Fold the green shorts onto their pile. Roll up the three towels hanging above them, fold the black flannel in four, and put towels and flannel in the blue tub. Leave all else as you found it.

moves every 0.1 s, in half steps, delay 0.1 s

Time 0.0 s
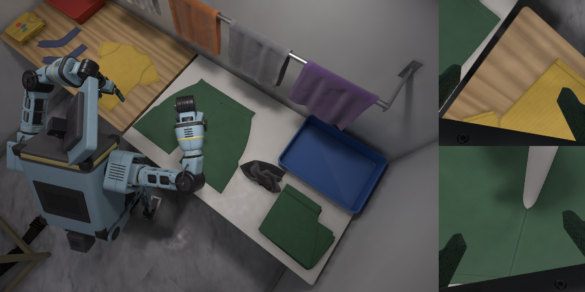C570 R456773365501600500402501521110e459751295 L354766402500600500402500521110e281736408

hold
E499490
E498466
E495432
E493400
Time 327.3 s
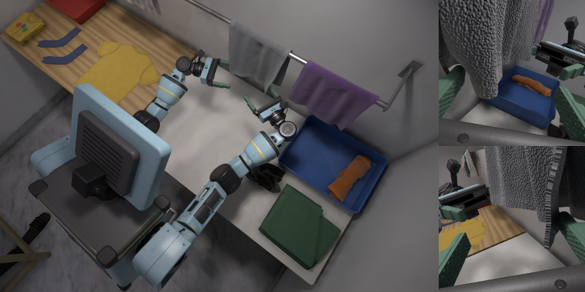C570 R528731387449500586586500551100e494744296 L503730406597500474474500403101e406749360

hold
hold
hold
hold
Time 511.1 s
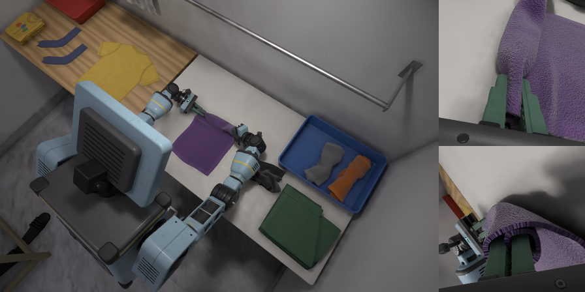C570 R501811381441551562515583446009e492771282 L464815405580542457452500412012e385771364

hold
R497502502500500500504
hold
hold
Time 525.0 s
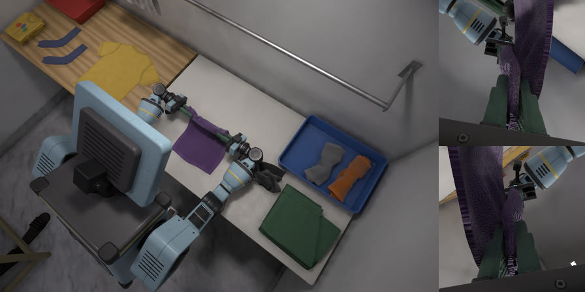C570 R486787364420509559441469425011e476785276 L452787389580509440555531578010e374786353

R497504492542494466500 L492502496546506471500
R498504491542494466500 L492504496546506471500
R498502491544496465500 L494504495544506469500
R498504491545496466500 L492504493544506469500
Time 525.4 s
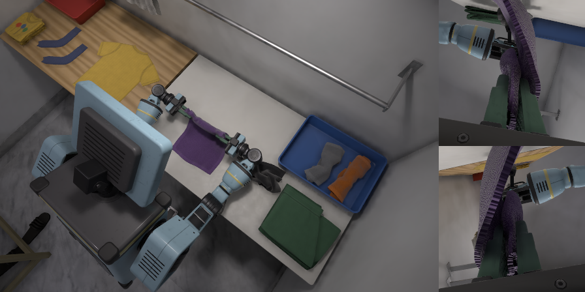C570 R484788362420512559443514419011e475787274 L451788387579511440561486578010e372787351

R497504490542494466500 L491502494547506470500
R498504491542494466500 L494504495547506470500
R498502491542494466500 L494504495546506471500
R498506491542494466500 L492506496546506471500
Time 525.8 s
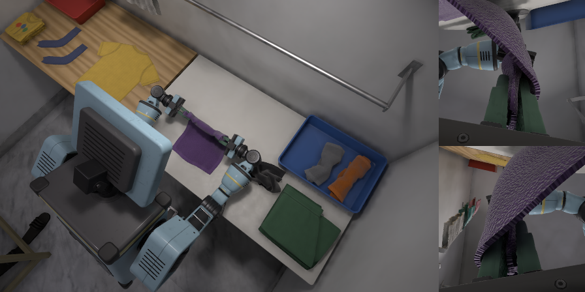C570 R483788361420513558455552427011e475789271 L450789385579513440557448564010e370789350

R498512494540494463500 L493512498548508474500
R499520496538494461500 L494520499549508478500
R502522496537492460500 L496524501550508480500
R502524496534492459500e501504492 L497526500550508480500
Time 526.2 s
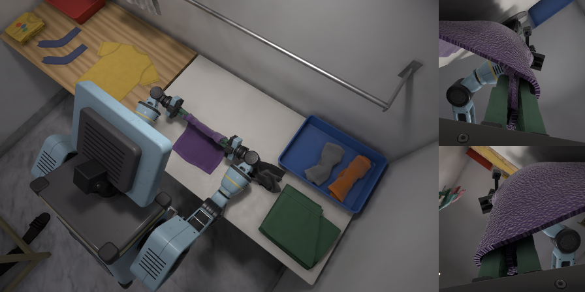C570 R482791360421518558475577442011e475790269 L449791384579518441549423541010e368789350

R502524496533492458500 L497524500550508480500
R500526497536492458500 L496524501550508480500
R502524496536492458500 L496524501550508480500
R503524498531494462500 L497526502548508481500
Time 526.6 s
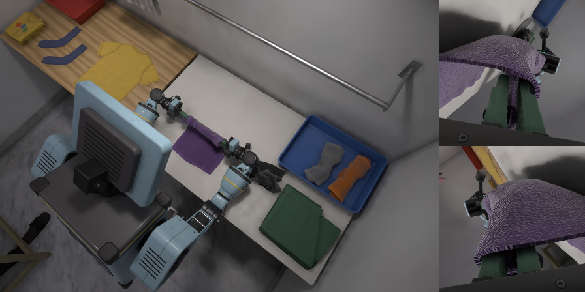C570 R482796359424527559504593464011e476791267 L449796384579527444537407507010e366790349

R509526506516498471500 L503526510535504494500
R515530516498500481500 L510528520518500507500
R518528521492502486500 L514528525510498513500
R518530521490504487500 L514530525508496514500
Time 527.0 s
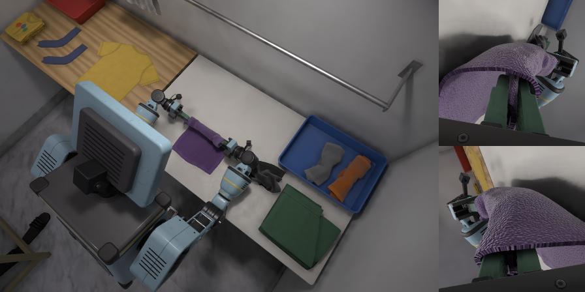C570 R484802361428536560523593472010e477791266 L450802386578536448534407486010e365790350

R518530521488504487500 L514530525509496516500
R518530521488504487500 L515528524509496516500
R518530521488504487500 L514528525509496516500
R517528520489502488500 L511528522508498514500
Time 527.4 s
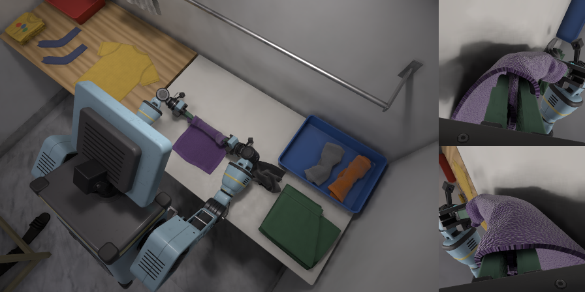C570 R487809366434548558531588463010e481787270 L454809391574548453544412481010e368787354

R511516512494502492500 L506516515506498508500
L502506506
hold
hold
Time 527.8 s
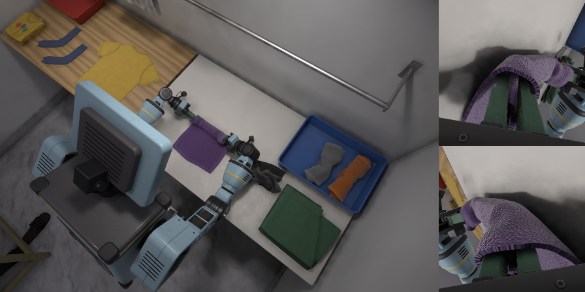C570 R489811368436551557534586461010e482786272 L455811393573551455547414479010e369785356

hold
L500500500501500502509
L502500499501500502510
L502500499500500500507
L503500498500500500500
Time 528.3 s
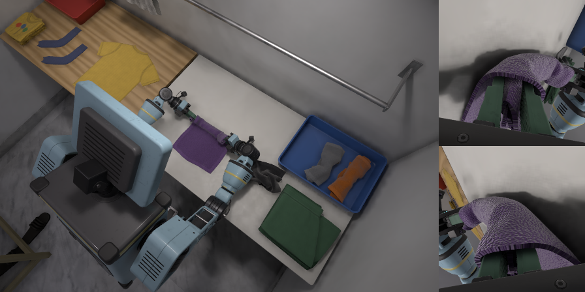C570 R489811368436551557534586461010e482786271 L455811393573552455547415479020e369785356

hold
hold
hold
R500500500499500498500 L497498500
L489494506
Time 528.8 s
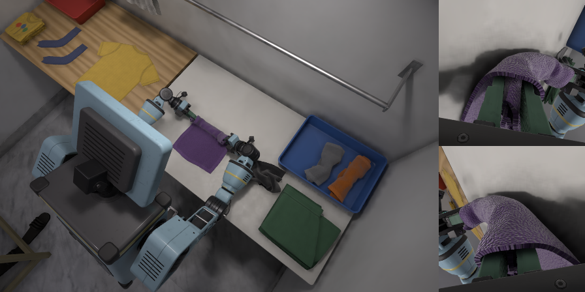C570 R489811368436551557533586461010e482786271 L456811393573552455547415479018e369786355

L480488513e495500504
L475486516
L475486516
L475486516
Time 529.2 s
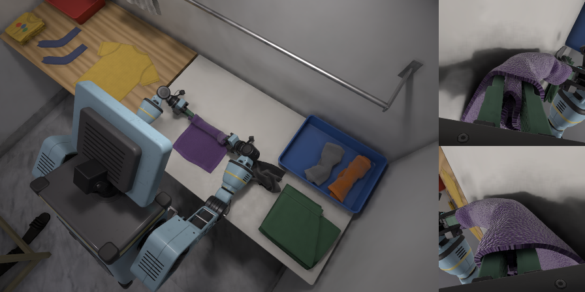C570 R489811368436552557534586461010e482786271 L452809395573552455547415479018e368786356

L474486515
L474486515
L475486514
L476486515
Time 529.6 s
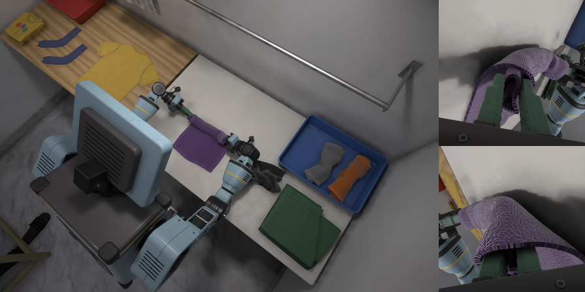C570 R489811368436552557534585461010e482786271 L446806399573552455547415479018e364785358

L475486516
L476486515
L478486514
L486492508
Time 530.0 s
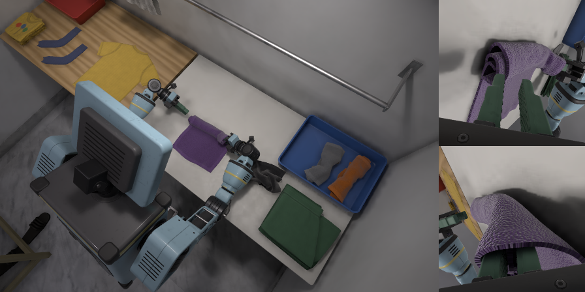C570 R489811368436552557534585461010e482786271 L441803401573552455547415479018e362784360

L495498504
hold
L500500500
L500500500497496502505
L502500499478484517500
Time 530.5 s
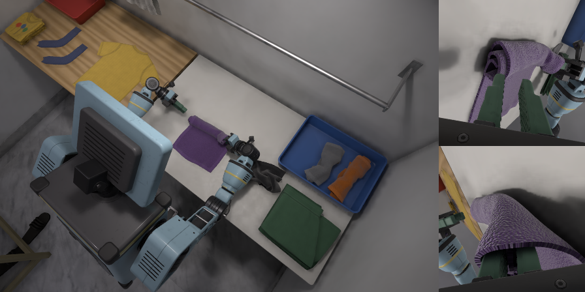C570 R489811368436552557534585461010e482786271 L439802403573552455547415479018e361783361

L503498498458470531505
L503498498450462540500
L500498497448460541504
L500498497446462541500
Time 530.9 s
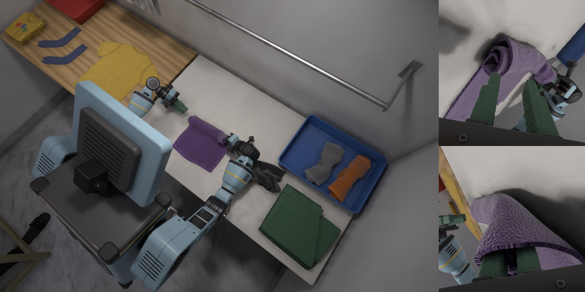C570 R489811368436552557534585461010e482786271 L440802402571555455565424510027e362783361

L503498498446462541505
L503498498448462541500
L503496498448460541504e506492508
L502496496448460541500
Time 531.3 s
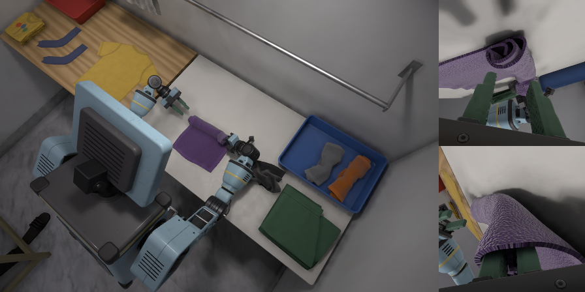C570 R489811368436552557534585461010e482786271 L440801402566558452573465558040e366781362

L502496496448460541505e497488512
L505498494446458541500
L505500494446454541505
L508502491446452541500
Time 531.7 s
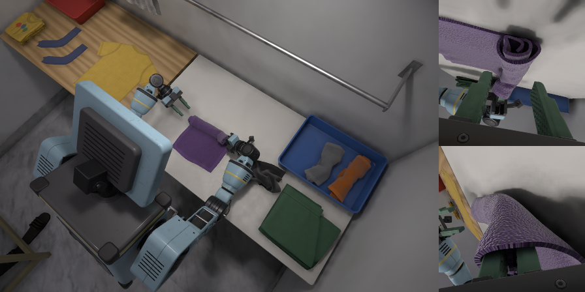C570 R489810368436552557534585461010e482786271 L441800401563559449558508581045e366780364

L510500493446450541505e497500500
L511500492444450542500e494500502
L510500493444452542505
L510500490446452541500
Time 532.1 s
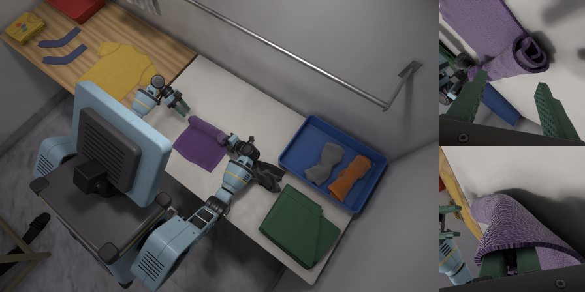C570 R489811368436552557534585461010e482786271 L443801399564558449517554582055e366780363

L510498493446452541505
L508500491446452541500
L510500493446452541505
L512502489446454541500e502502496
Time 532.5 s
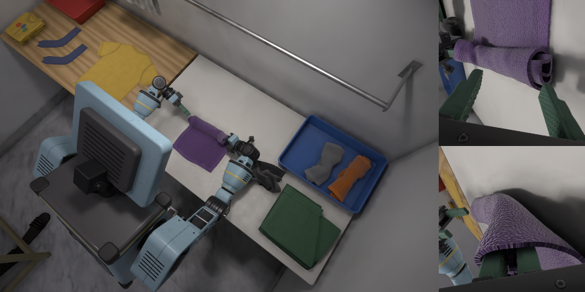C570 R489811368436552557534585461010e482786271 L445800397564556448471581551065e369781361

L515504486444458539504e502500499
L515504486443458538500
L518504487443458538505
L518502487446460538500
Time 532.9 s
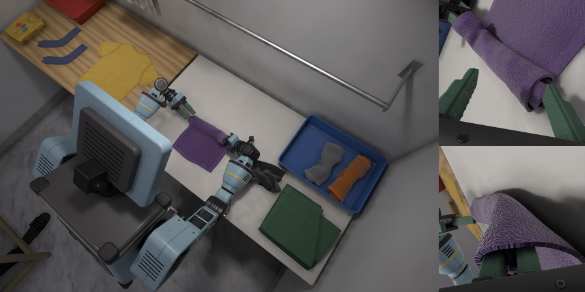C570 R489811368436552557534585461010e482786271 L448801394565553446435576496079e372782359

L518504487446460538505
L518504487445458536500
L515506486443458538504
L515504486443460538500
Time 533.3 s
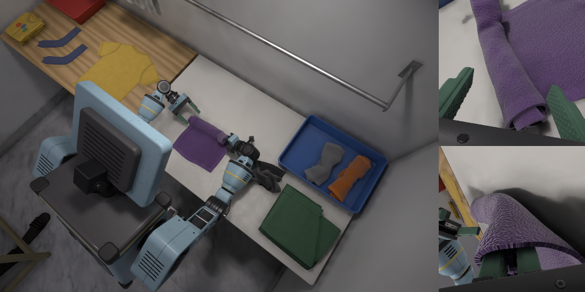C570 R489811368436552557534585461010e482786271 L451802392567550445425548454084e374783357

L516506488448462537500
L511514492462474523500
L503524498477486510500
L500528500485492504500
